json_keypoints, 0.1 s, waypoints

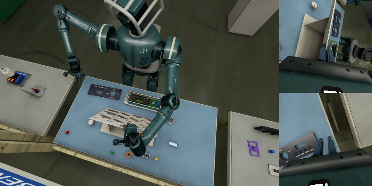R 278 -449 925, 34 -5 -94, -16 -99 0, 16. L 542 59 1079, -41 -54 -74, -87 -1 49, 3. Base. Camera 627 195 1873, -37 -13 -92, -27 96 -2
{"right": {"points": [237.1, -442.6, 1037.3, 280.5, -431.4, 924.5, 274.7, -466.6, 924.5]}, "left": {"points": [590.9, 123.8, 1167.7, 531.9, 59.1, 1084.9, 551.5, 59.3, 1073.8]}, "base": [0.0, 0.0, 0.000]}

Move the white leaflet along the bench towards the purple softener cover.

{"right": {"points": [237.0, -442.1, 1038.1, 280.3, -430.8, 925.3, 274.6, -466.1, 925.3]}, "left": {"points": [589.7, 124.2, 1208.2, 532.4, 59.2, 1124.6, 550.1, 59.4, 1114.8]}, "base": [-0.5, 0.4, 0.000]}
